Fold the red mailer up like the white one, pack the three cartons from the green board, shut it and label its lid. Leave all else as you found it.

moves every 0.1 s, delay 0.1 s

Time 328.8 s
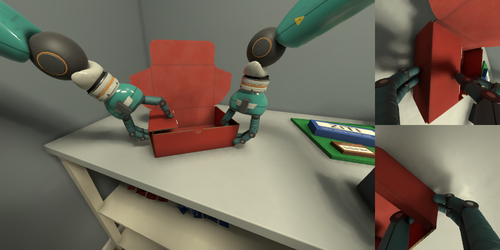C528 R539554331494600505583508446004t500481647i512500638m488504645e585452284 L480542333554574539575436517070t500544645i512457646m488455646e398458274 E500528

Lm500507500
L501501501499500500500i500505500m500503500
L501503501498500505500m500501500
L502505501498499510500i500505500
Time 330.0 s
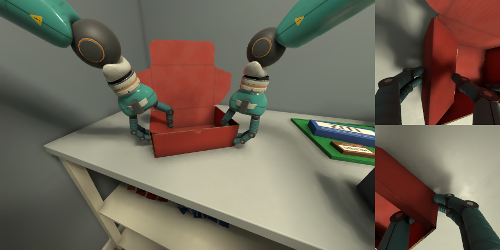C528 R538554331494600505583508446004t500481647i512500638m488504645e585452284 L480547333526591533592466521052t500535645i512467646m488464646e414452281 E500528

R500505500 Lt500495499i500505499m500505499
Lt500495499
R500500500500500500500 Li500505500m500503500
hold
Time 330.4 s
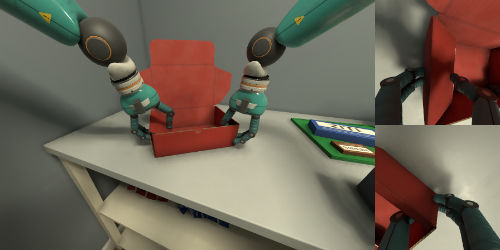C528 R538553331494600505583508446004t500481647i512500638m488504645e585452284 L480547333524591533592468521047t500533645i512470646m488467646e414452281 E500528

R500501501 Lt500495500
Lm500503500
Lt500495499
Lt500495499i500505499m500504500
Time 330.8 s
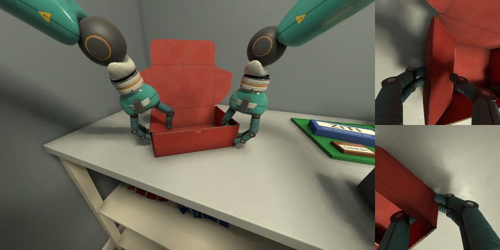C528 R538553330494600505584508446004t500481647i512501639m488505645e585452284 L480547333524591533592468521045t500532645i512470647m488468646e414451281 E500528

L500501500499500506500i500506499
L499502500498500512500t500495499
L499502500498500512500
L498503499498500510500t500494499m500503499
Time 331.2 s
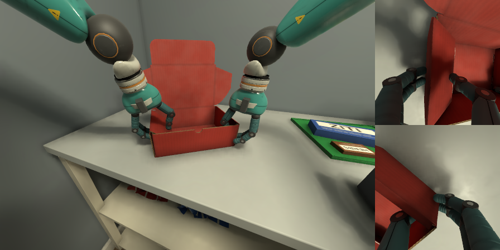C528 R538553331494600505584508446004t500481647i512501639m488505645e585452284 L480547333514594531595478521042t500531645i512473646m488471646e420450283 E500528

Rm500499499 L497504499499500508500
L497504499499500506500i500503500m500502500
Ri500492494m500499498 L496503500499499505500t500494499
L496502500499499504500i500502500m500502500
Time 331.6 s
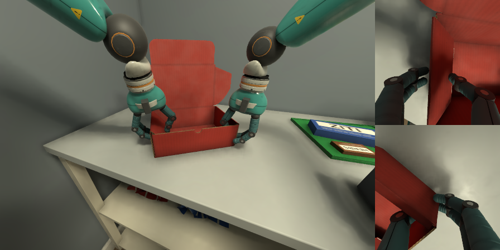C528 R538553331494600505584508446004t500481647i512500639m488505644e585452284 L479548332505595530597489522038t500529645i512476646m488473646e424450284 E500528

L496502499499500504500t500494499i500502500
Rm500498500 L496502499499500504500t500494499m500502500
L497502500499500504500i500502500
L497502500
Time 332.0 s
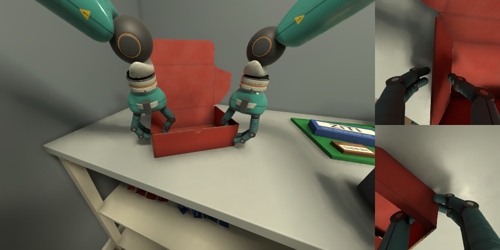C528 R538553331493600505584508446004t500481647i512501638m488504644e585452284 L477549332499596528597495522035t500529645i512478646m488475646e426450285 E500528

hold
hold
hold
R500500500500500500500 L500500500500500500500
hold
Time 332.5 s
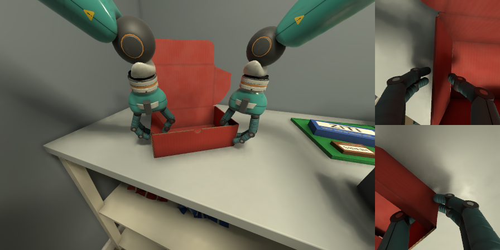C528 R538553331493600505584508446004t500481647i512500638m488504644e585452284 L477549332498596528597496522034t500528645i512479646m488475646e427450285 E500528

Lt500493499i500501500m500501500
Lm500502500
hold
Li500501500
L497501500
L495502500
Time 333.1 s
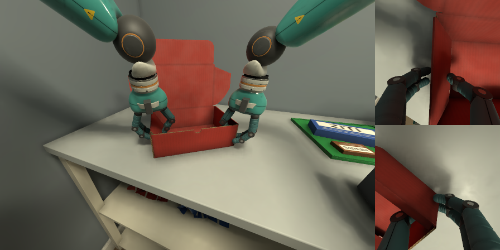C528 R538553331493600505584508446004t500481647i512500638m488504644e585452284 L478549332498596528598496522030t500526645i512480646m488477646e427450285 E500528

L495502499499499501500
hold
hold
hold
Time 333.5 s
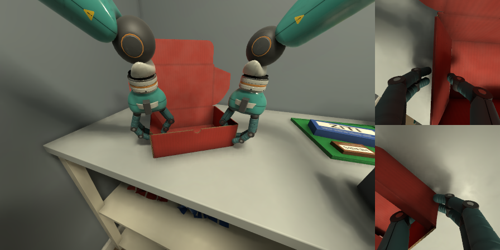C528 R538553330493600505584509446004t500481647i512500638m488504644e585452284 L477549332497596527597497522030t500527645i512481646m488477646e427450285 E500528

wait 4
R502501500 L497501500
R502502500 L496501500500499499500
L496501499
R502503500 L496501499
R502504500 L496501500
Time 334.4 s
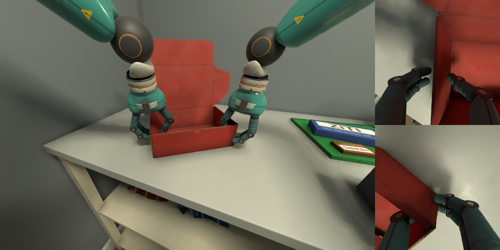C528 R538553331493600505584509446004t500481647i512500638m488504644e585452284 L477549332498596528597495523031t500527646i512481646m488477646e426450284 E500528

R502505500 L496501500500499499500
L496501500
hold
hold
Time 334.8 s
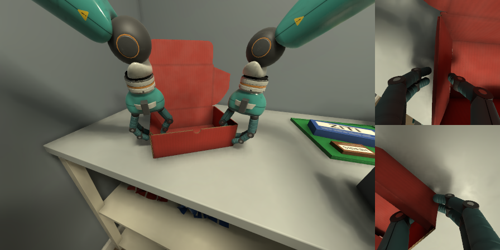C528 R538554331493600505584509446004t500481647i512500637m488504644e585453284 L476549332499596528597494523032t500528646i512481646m488477646e425450284 E500528

hold
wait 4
Lt500496500i500511501m500511502
Lt500480499
Lm500512500
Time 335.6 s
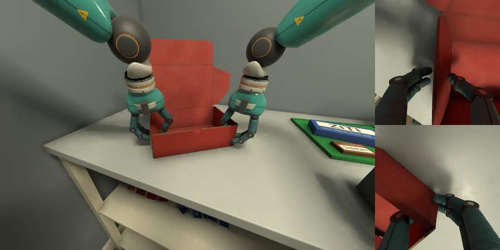C528 R538554331493600505584509446004t500481647i512500637m488504644e585452284 L476549332499596528597494523026t500528647i512486647m488483648e425450284 E500528

Li500507499m500509499
Li500512497m500510498
Li500516495m500513497
Li500519494m500512497
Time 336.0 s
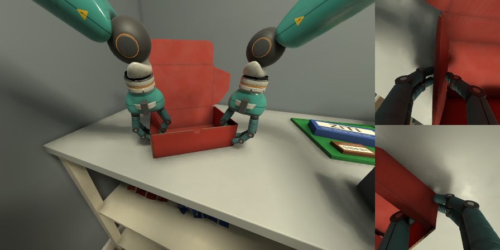C528 R538554331493600505584509446004t500481647i512500637m488504644e585453284 L476549331499596528597494523018t500524649i512489648m488488648e425450284 E500528

Lt500484495i500520492m500510497
Lt500483495i500521490m500507497
Li500519490m500506498
hold
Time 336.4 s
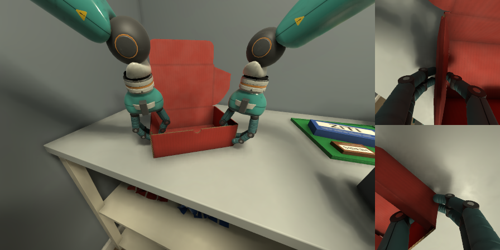C528 R538554331493600505584509446004t500481647i512500637m488504644e585452284 L475549332499596528597495524016t500524649i512492647m488490648e424450284 E500528

hold
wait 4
L500500500
L499500500
L497500499
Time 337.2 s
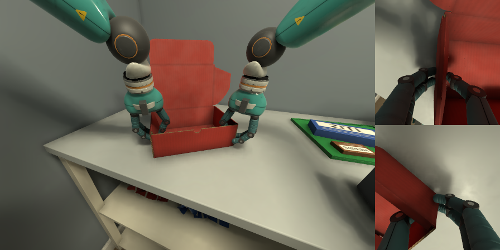C528 R538554331493600505584509446004t500481647i512500637m488504644e585452284 L475549332499596528597494524016t500524649i512492647m488491648e424450284 E500528

L496500499
hold
Li500497500
Li500495501m500503499
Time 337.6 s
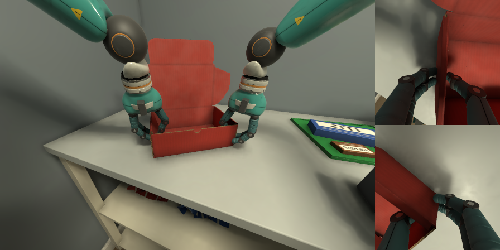C528 R538554331493600505584509446004t500481647i512500637m488504644e585452284 L475549331499596528597494523014t500524649i512494646m488492647e423449284 E500528

Li500494501
R502504500 Lm500505498
Lt500477492i500501500m500505498
Lt500471487
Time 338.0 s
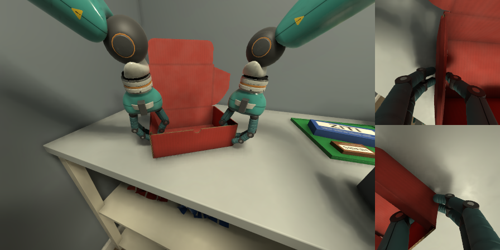C528 R537553331493600505584509446004t500481647i512500637m488504644e585452284 L475549331499596527597494523016t500522649i512488647m488491648e424449284 E500528

Li500504499m500506498
Li500505499m500508498
Lt500476490i500508498m500510497
Lt500477490i500511497
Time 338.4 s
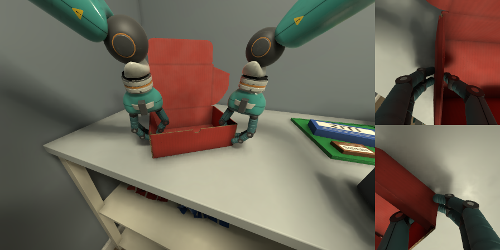C528 R537553331492600505584509446004t500481647i512500637m488503644e585453284 L475549331499596527597494523012t500518647i512489648m488489648e424449284 E500528

Li500514495m500511496
hold
hold
Li500503498
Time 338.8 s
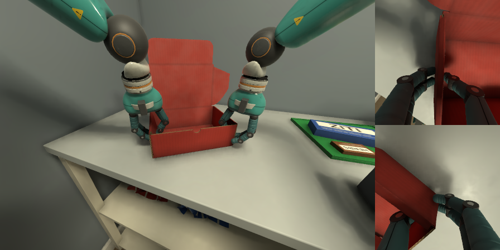C528 R537554331492600505584509446004t500481647i512500637m488503644e585453284 L475549331499596527597494523011t500518648i512490648m488490648e424449284 E500528

Li500504497
Li500506496
Li500509496
L496500501501500499500i500511495
L496500501502500496500i500513495
L496500501502499493500
L496500501502499491500
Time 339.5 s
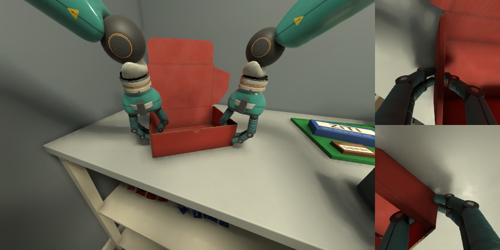C528 R537554331492600505584509446004t500481647i512500637m488503644e585453284 L475549331503596529597490523011t500518648i512491646m488490647e420450283 E500528

L497499501502499492500
Li500501501
L498500500501500499500i500501501
Li500502501
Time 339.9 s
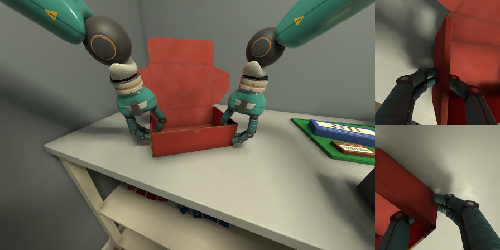C528 R537554331493600505584509446004t500481647i512500637m488503644e585453284 L475549331511595531596481523011t500519648i512491647m488490647e417450282 E500528

L498500501i500504500
Lt500481492i500514492m500512493
Lt500475488i500515492m500513493
Li500514492
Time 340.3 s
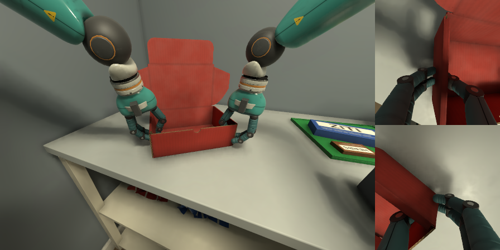C528 R537554331493600505584509446004t500481647i512500637m488503644e585453284 L475549331511594531596481522010t500518648i512491647m488490647e416450282 E500528

Li500511495m500511495
Lt500476488
hold
hold
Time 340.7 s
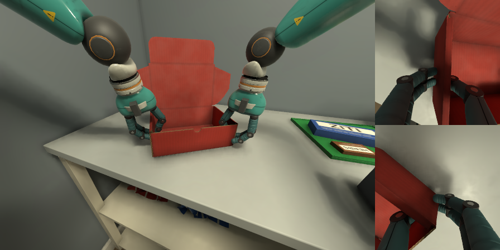C528 R537554331493600505584509446004t500481647i512500637m488503644e585453284 L475549331511594531596481522007t500516647i512493646m488491645e416450282 E500528

hold
hold
hold
L499501500499500502500
L500503500499500505500
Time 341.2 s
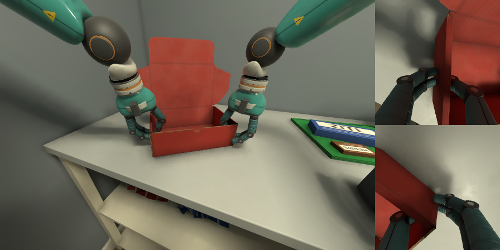C528 R537554331493600505584509446004t500481647i512500637m488503644e585453284 L475549331510595530596482523007t500516647i512492646m488491645e417450282 E500528

L500504501499499507500
L501504501499499507500
L501503501498500507500
L500504500498500507500
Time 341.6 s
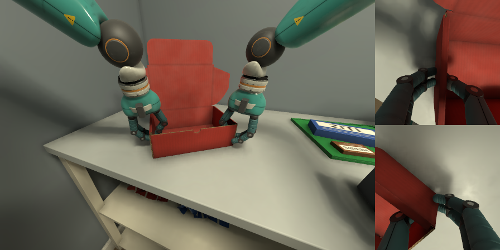C528 R537554331493600505584509446004t500481647i512500637m488503644e585453284 L475550331502596529597491523005t500515646i512492646m488491645e421451284 E500528

L500505500499500507500
L500506500499500507500
L500506500
hold
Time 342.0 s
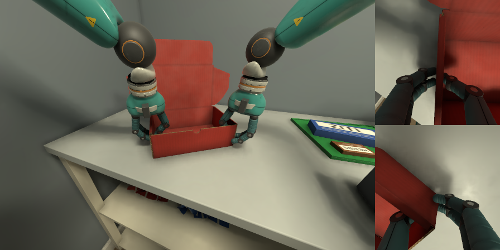C528 R537554331493600506584509446004t500481647i512500637m488503644e585453284 L475551332492596528597501523003t500513645i512492646m488492645e428451285 E500528

L500506500499500500500
hold
hold
L499507500
